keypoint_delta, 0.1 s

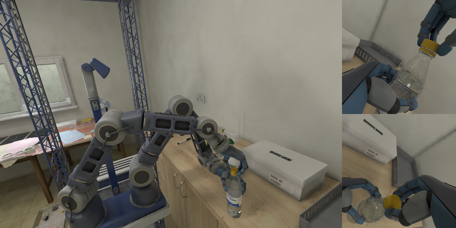R 207 409 523, 0 100 0, 99 0 -15, 23, tips 12 21 104, 17 57 106, 2 55 105, -10 49 102. L 208 505 528, -18 19 -96, -98 6 20, 47, tips 14 -10 105, 17 -70 105, 3 -70 106, -11 -70 102. Camera 1540, -3 30 95, 100 9 0

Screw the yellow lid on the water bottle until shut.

R500500500516500502484500498t506537482i500475489m502488495r500501500 L500499500515500497485501503t503459486i500526495m501513497r500506500
